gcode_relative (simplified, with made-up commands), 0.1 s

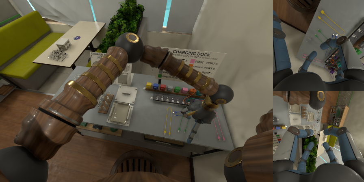R 619 -139 810, 0 71 -70, 71 49 50, 56, tips 0 -38 179, 38 0 179, 0 38 178, -38 0 179. L 358 -360 230, 0 1 -100, 44 90 1, 24, tips 0 22 163, 144 0 159, 0 -22 163, -144 0 159. Base. Head 0 54. Camera 108 -17 886, 59 1 -81, 0 -100 -1

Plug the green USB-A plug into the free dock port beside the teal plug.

T1 G91 G1 X0.6 Y3.7 Z0.1 A0.0 B0.0 C0.0 S56.1
T2 G91 G1 X0.4 Y2.4 Z0.7 A0.0 B0.0 C0.0 S24.1
M100 (base) 0.1 0.8 0.0
